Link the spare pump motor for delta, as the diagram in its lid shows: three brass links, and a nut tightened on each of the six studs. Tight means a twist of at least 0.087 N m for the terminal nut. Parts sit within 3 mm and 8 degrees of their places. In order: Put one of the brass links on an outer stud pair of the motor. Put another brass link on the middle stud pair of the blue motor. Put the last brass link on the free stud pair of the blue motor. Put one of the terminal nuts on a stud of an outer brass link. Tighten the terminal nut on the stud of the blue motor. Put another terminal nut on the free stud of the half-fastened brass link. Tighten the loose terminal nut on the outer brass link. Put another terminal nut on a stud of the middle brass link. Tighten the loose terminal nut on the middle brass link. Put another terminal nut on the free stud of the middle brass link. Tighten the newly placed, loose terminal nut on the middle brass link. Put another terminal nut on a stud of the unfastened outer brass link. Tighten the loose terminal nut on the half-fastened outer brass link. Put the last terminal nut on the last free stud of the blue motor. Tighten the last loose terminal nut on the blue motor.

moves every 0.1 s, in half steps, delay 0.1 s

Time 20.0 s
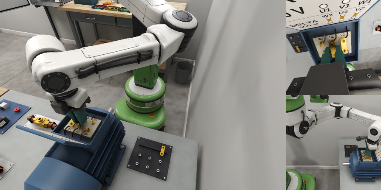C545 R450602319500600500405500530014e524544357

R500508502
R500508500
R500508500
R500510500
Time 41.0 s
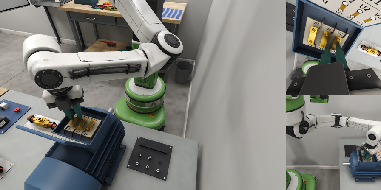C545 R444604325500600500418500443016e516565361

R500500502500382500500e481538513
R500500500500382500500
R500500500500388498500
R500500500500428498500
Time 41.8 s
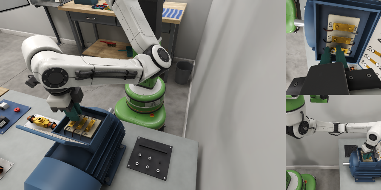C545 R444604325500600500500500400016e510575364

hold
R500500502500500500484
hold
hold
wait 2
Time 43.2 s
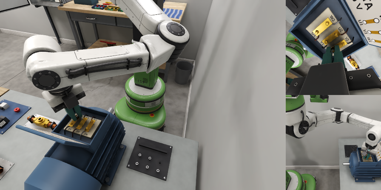C545 R444604325500600500411500455009e520550356

R500498502500618500500e506468492
R500498502500618500500
R500498502500618500500e502468492
R500498502500618500500
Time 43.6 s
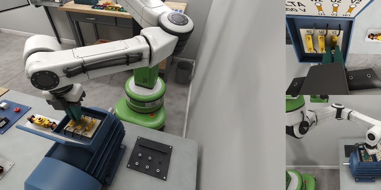C545 R444604325500600500404500529009e521543354

R500498502500616500500e500486496
R502498500500614500500
R502498500500616498500
R502498500500618498500
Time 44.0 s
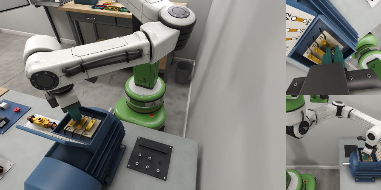C545 R444605325500600500459500591009e521540353

R500498500500620500500e498472492
R500498500500618500500
R500498500500618500500
R500498500500620500500
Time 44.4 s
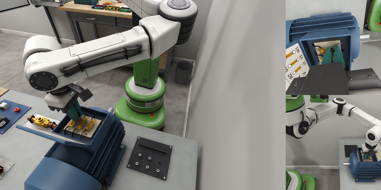C545 R444605325500600500543500590009e521535352

R500498500500620500500e498506500
R500498500500618500500
R500498500500618500500
R500498500500618500500
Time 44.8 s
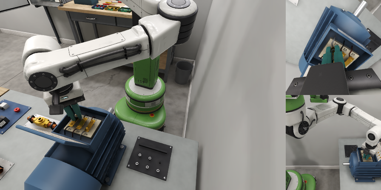C545 R444605325500600500599500514009e521535352

R500498500500618500500
R500498500500598500500
R500498500500552500500
hold
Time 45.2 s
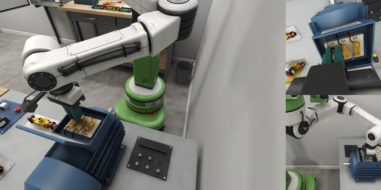C545 R444605325500600500588500452009e521533351

hold
hold
hold
R500496500
hold
hold
R500496500500500500510
R500496500500500500507
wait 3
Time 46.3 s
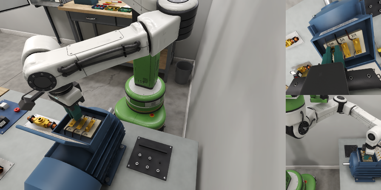C545 R444605325500600500587500450010e521533351

hold
R500500500500480500500
R500500500500434500500
R500500500500396500500
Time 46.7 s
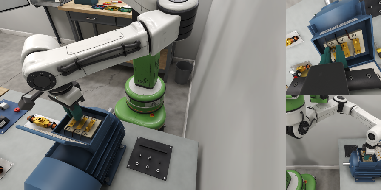C545 R444604325500600500592500461016e521534352

R500500502500382500500
R500498502498382500500
R500500502498382500500
R500500500500382500500e500522506
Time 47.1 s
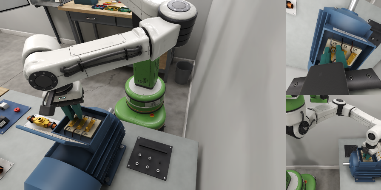C545 R444604325500600500590500543016e521540354

R502500500502380500500
R500498500500380500500
R500500502500382500500e496524506
R500500500500382500500
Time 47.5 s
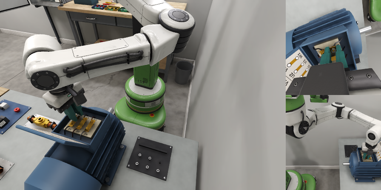C545 R444604325500600500514500599016e521545355

R500500500500380500500
R500500502500380498500e494530506
R500498502500382500500
R498498500500382500500
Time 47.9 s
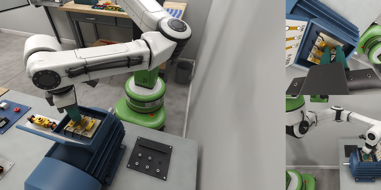C545 R444604325500600500441500581016e520552357

R498500500500382500500e490534509
R498500500500382500500
R500500500500382500500
R500500500500382500500e487538513
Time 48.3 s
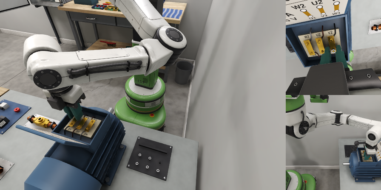C545 R444604325500600500400500497016e518560359

R500500500500380500500
R500498502500380500500e483538513
R500500502500382500500
R500500500500382500500
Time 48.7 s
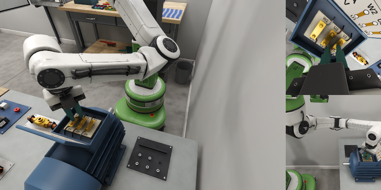C545 R444604325500600500438500421016e514569362

R500500500500382500500e475540513
R500498500500404500500
R500498500500448500500
hold
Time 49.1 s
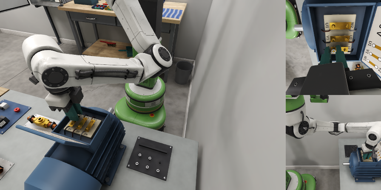C545 R444604325500600500498500400016e510576365

hold
hold
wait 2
R498502500
hold
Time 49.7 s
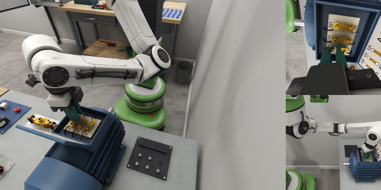C545 R444604325500600500500500400016e510576365

hold
hold
R500498502500500500484
hold
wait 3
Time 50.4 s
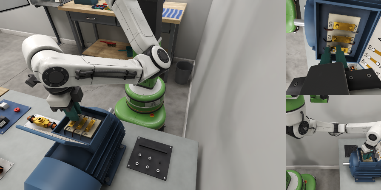C545 R444604325500600500500500400011e510576365

hold
R500500500
hold
R500500500500522500500e519468487
R500500500500568500500e550406465
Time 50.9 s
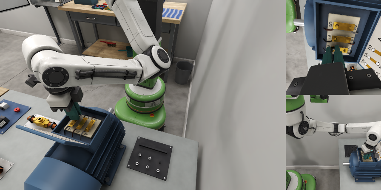C545 R444604325500600500498500400009e511574364

R500500500500604498500e557366453
R502500500500616498500e538390464
R502500500500618500500
R500500500500620500500e509458487
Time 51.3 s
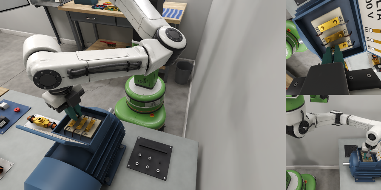C545 R444604325500600500424500435009e520553357

R500500500500620500500
R500500500500618500500
R500500500500618500500e508466492
R500498500498620500500
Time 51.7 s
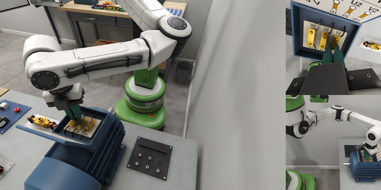C545 R444604325500600500400500505009e521546355

R500498500500618500500
R500498500500616500500
R500498500500614500500
R500498500500616500500
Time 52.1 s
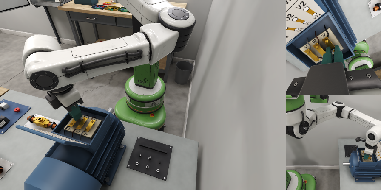C545 R444604325500600500448500585009e521541354

R500498500500618500500
R500498500500618500500
R500498500500618500500e500476494
R498498500500620500500
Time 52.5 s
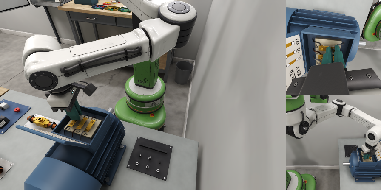C545 R444604325500600500520500598009e521537353

R498498500500620500500
R498498500500618500500
R500498500500618500500e500506502
R500498502500620500500
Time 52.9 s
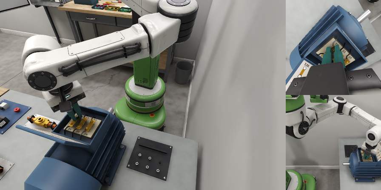C545 R444604325501600500588500547009e521535352

R500498502500620500500
R500498502502618500500
R500498502502600500500e502496500
R500498502502556500500
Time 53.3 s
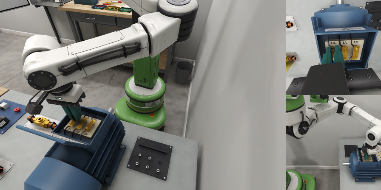C545 R444604325500600500593500464009e521534352

R500498502500518500500
hold
hold
R500498502500500500510
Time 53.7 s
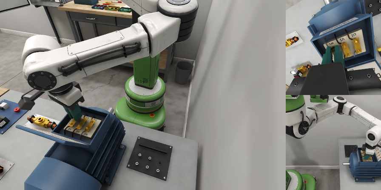C545 R444604325500600499586500450009e521534352

R500498502500500500507
hold
hold
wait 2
R500500500500482500500
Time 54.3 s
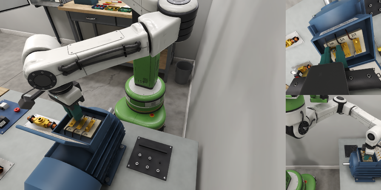C545 R444604325500600500586500450016e521534352

R500500500500436500500
R502500500500398500500
R502498500500384500500
R500498500500382500500e498520504
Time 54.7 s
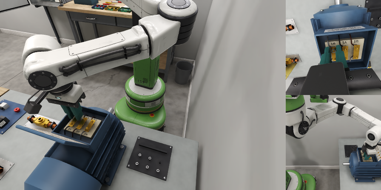C545 R444604325500600500600500510016e521538353

R500500500500382500500
R500500500500382500500
R500500500500380500500e498524506
R500498500500380500500
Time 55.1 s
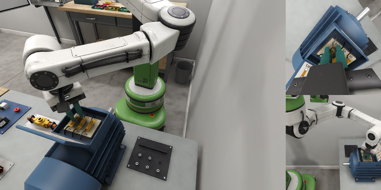C545 R444604325500600500556500583016e521543354

R500500502500382500500
R500500502500382500500e496532508
R500500500500380498500
R500498500500380498500e494528506
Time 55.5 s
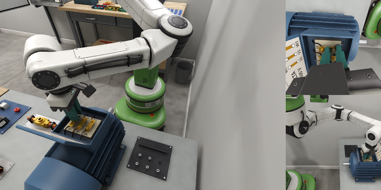C545 R444604325500600500484500599016e520550356

R498500502500382500500
R500500500500382500500
R500500500500382500500e491534511
R500498500500382500500
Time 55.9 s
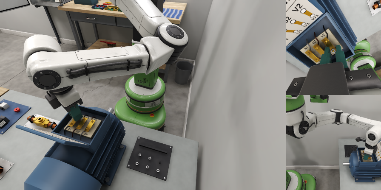C545 R444604325500600500409500541016e519557358

R500498502500382500500
R498500502500380500500e485538511
R498500500500380500500
R500500500500382500500
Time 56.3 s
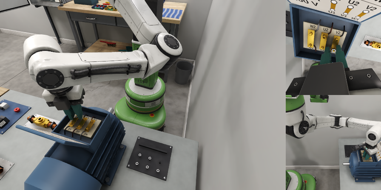C545 R444604325500600500406500466016e516566361

R500500500500382500500e479542515
R500500500500382498500
R500500500500382498500e475538513
R500500500500400500500e484524509
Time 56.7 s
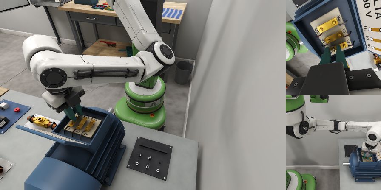C545 R444604325500600500475500403016e510575364

R500498500500444500500
R500498500500482500500
R498500500
hold
